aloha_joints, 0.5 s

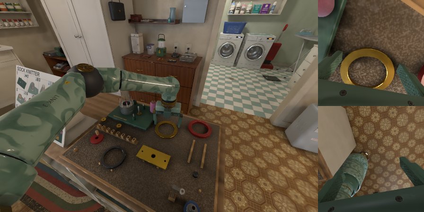R joints 145 76 -108 119 158 -132 93, 402 -363 232, -1 0 -100, 0 -100 0, 110. L joints 110 25 -113 74 127 -86 85, 610 174 30, 0 0 -100, 25 -97 0, 110. Torso joints 222. Base. Camera 198 35 469, 73 33 -60, 41 -91 0
[1.918, 0.442, -1.976, 1.291, 2.211, -1.500, 1.483, 1.00, 2.529, 1.324, -1.891, 2.085, 2.762, -2.302, 1.623, 1.00, 0.222, 0.000, 0.000, 0.000]

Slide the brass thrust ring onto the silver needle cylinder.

[1.926, 0.465, -1.986, 1.368, 2.184, -1.478, 1.528, 1.00, 2.530, 1.324, -1.892, 2.085, 2.762, -2.302, 1.623, 1.00, 0.222, 0.000, 0.000, 0.000]
